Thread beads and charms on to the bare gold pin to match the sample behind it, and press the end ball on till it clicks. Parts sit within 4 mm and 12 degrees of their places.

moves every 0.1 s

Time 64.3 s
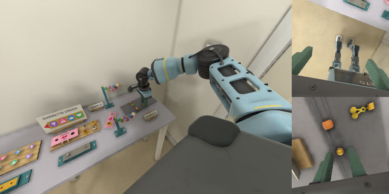C539 R500618374500600500452500588031e564533342 L435528257500600500581500559110e388497200 E463540

R499510499
hold
hold
hold
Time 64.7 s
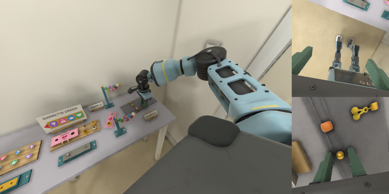C539 R500622374500600500452500588031e563535342 L435528257500600500581500559110e388497200 E463540

hold
hold
R500500500500500500469
hold
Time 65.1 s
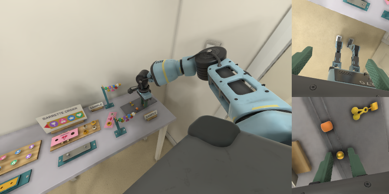C539 R500622373500600500452500588027e563535342 L435528257500600500581500559110e388497200 E463540

hold
hold
R500496500
R500485499499500501500
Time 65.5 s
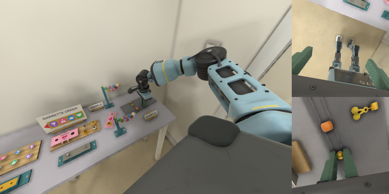C539 R500621373500600500452500588014e563534342 L435528257500600500581500559110e388497200 E463540

R500476494496500507500
R499475485490500518500
R500478477483500528500
R499482472479499535500e555521489
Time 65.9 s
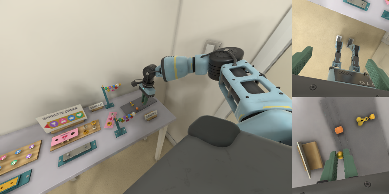C539 R499611368475596487452500588014e578536340 L435528257500600500581500559110e388497201 E463540

R498485469478499538500
R498486469478500539500
R499486469477500539500
R499484470477500539500
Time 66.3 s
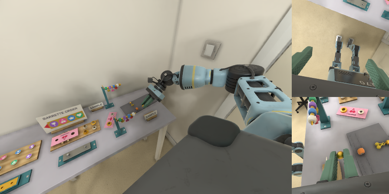C539 R498605354430559460451500587014e597548333 L435528257500600500581500559110e388498201 E463540

R498484471478500538500
R497486473480501535500e506525493
R494490477484501528500
R488495483491501517500
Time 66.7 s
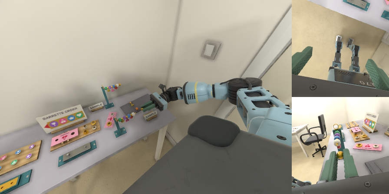C539 R496599342412505452452500588014e601559330 L435528257500600500581500559110e388498200 E463540

R487498489
R492499494499500501500
hold
hold
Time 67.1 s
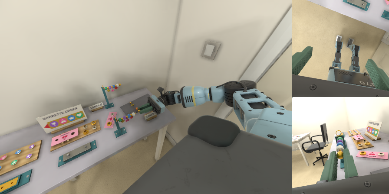C539 R493598339412499452452500588014e599562330 L435528257500600500581500559110e388498201 E463540

hold
hold
hold
hold
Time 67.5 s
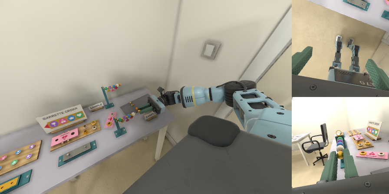C539 R493598339412499452452500588014e599562330 L435528257500600500581500559110e388498201 E463540

hold
R499501499
R497501498
R496501497
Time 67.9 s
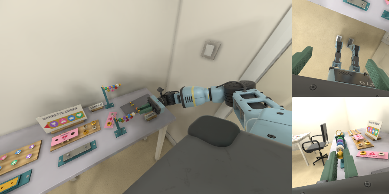C539 R492599339412499452452500588014e599562330 L435528257500600500581500559110e388498201 E463540

R496501497
R496501497
R496501497
R496501498
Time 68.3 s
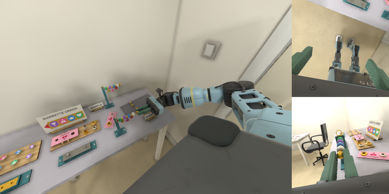C539 R490599337412499452452500588014e598563331 L435528257500600500581500559110e388498201 E463540

R496500498
R496500498
R495500497
R495500497
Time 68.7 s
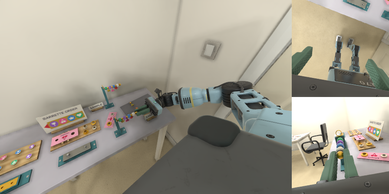C539 R488599336412499452452500588014e597563331 L435528257500600500581500559110e388498201 E463540

R496500497
R494500496
R492499495
R491499494
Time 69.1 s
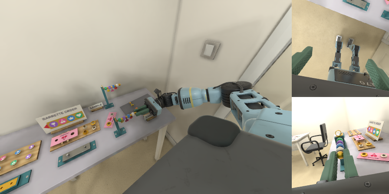C539 R488599336412499453453500588014e597563331 L435528257500600500581500559110e387498200 E463540

R489499492
hold
hold
hold
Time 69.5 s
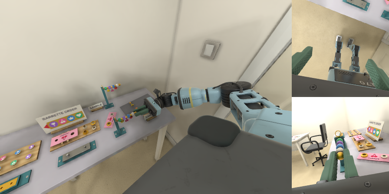C540 R487599336412499453453500588014e596563331 L435528257500600500581500559110e387498200 E463540

hold
R496500496
R501500499
hold
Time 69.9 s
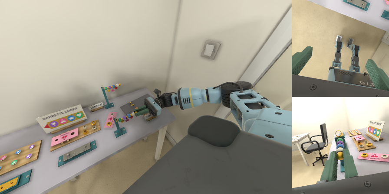C539 R488599336412499452452500588014e597563331 L435528257500600500581500559110e388498200 E463540

R500500500
hold
hold
hold
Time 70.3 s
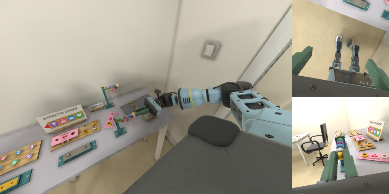C539 R488599336412499452452500588014e597563331 L435528257500600500581500559110e388498200 E463540

R500500499500500500510
R500500500500500500508
R500500500
hold
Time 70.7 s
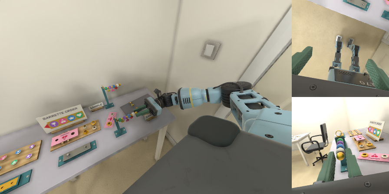C539 R488599336412499452452500588022e597563331 L435528257500600500581500559110e388498200 E463540

R501500500
R506501504
R513501507501500498500
R511500506
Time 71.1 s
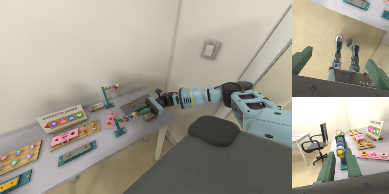C539 R490599337412500452452500588022e599563330 L435528257500600500581500559110e388498200 E463540

hold
hold
hold
R500500500500500500478
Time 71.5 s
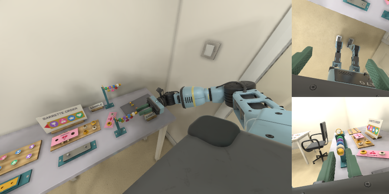C539 R492599338412501452452500588022e599562330 L435528257500600500581500559110e388498201 E463540

hold
hold
hold
R499500500
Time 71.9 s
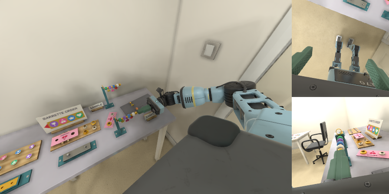C539 R492599338412501452452500588000e599562330 L435528257500600500581500559110e388498201 E463540

R496500498e497498502
R493500496e496498503
R492500495
R489500493
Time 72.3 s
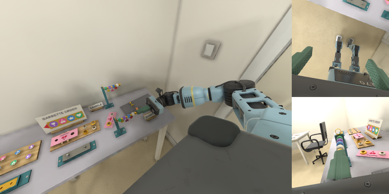C540 R490599337412501453453501588000e598561330 L435528257500600500581500559110e387497200 E463540

R486498491
R485499489
R485499489
R487499490
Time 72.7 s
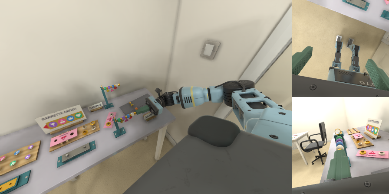C540 R489599337412501453453500588000e597562330 L435528257500600500581500559110e387497200 E463540

R491499493
R495499495
R499499498
R501499499
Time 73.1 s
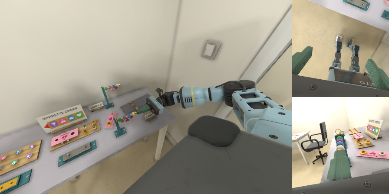C539 R491599337412501453453500588000e599562330 L435528257500600500581500558110e388497200 E463540

hold
hold
hold
R500501500500500500522
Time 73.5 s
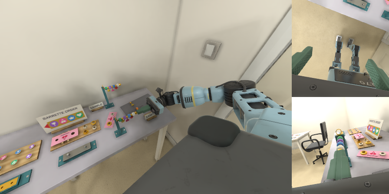C539 R491599337412501452452500588000e599562330 L435528257500600500581500559110e388497200 E463540

hold
R500500500
hold
R499500500
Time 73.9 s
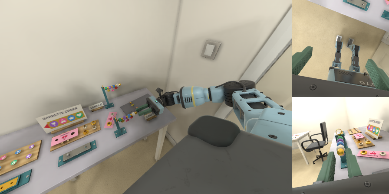C539 R491599337412501452452500588022e599562330 L435528257500600500581500559110e388497200 E463540

R494500497
R490500494
R493500495
hold
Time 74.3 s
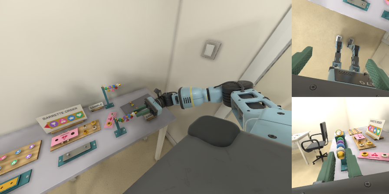C539 R488599336412501452452500588022e598562331 L435528257500600500581500559110e388497200 E463540

hold
R500500501
R500500501500500500478
hold
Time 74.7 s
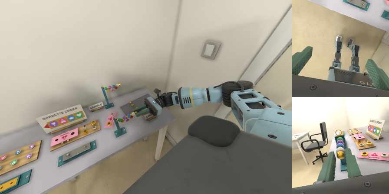C539 R488599336412501452452500588014e597562331 L435528257500600500581500559110e388497200 E463540

hold
hold
hold
hold
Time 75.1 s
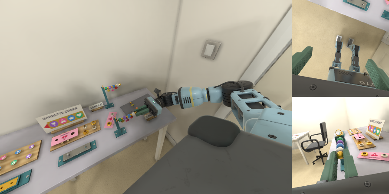C539 R488599336412501452452500588014e597562331 L435528257500600500581500559110e388497200 E463540

R501500501
hold
hold
hold
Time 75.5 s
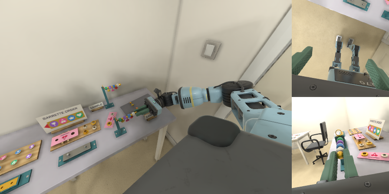C539 R488599336412501452452500588014e597562331 L435528257500600500581500559110e388497201 E463540

R501500500500500500527
hold
hold
hold
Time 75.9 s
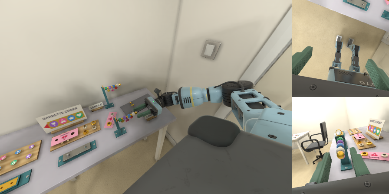C539 R488599336412501452452500588041e597562331 L435528257500600500581500559110e388497200 E463540

R501500501
R506500504
R512498507
R517492509
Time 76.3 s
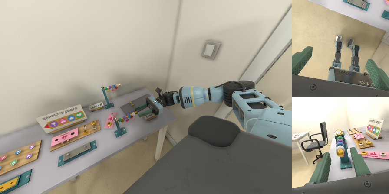C539 R490599337412501452452500588041e599562330 L435528257500600500581500559110e388497200 E463540

R518485510
R516476509
R513471507e514484494
R510474505e510486496
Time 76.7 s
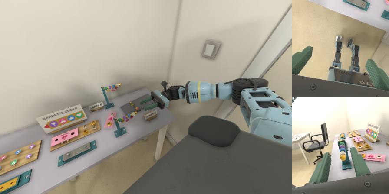C539 R498589341412501452452500588041e605556328 L435528257500600500581500559110e388497200 E463540

R507482503
R503491501
R501497501
hold
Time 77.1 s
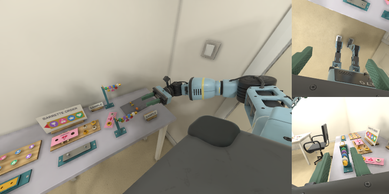C539 R500584342412501452452500588041e607554327 L435528257500600500581500559110e388497200 E463540

hold
hold
hold
hold
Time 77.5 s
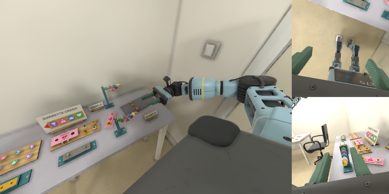C539 R500584342412501452452500588041e607554327 L435528257500600500581500559110e388497200 E463540

hold
hold
hold
hold
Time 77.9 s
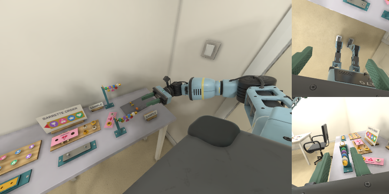C539 R500584342412501452452500588041e606554327 L435528257500600500581500559110e388497200 E463540

hold
hold
hold
hold
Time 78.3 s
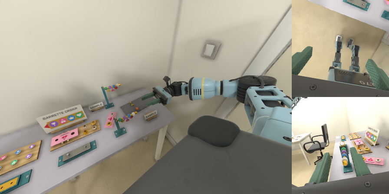C539 R500584342412501452452500588041e606554327 L435528257500600500581500559110e388497200 E463540

hold
hold
hold
hold
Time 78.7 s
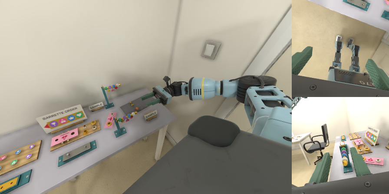C539 R500584342412501452452500588041e606554327 L435528257500600500581500559110e388497200 E463540

done
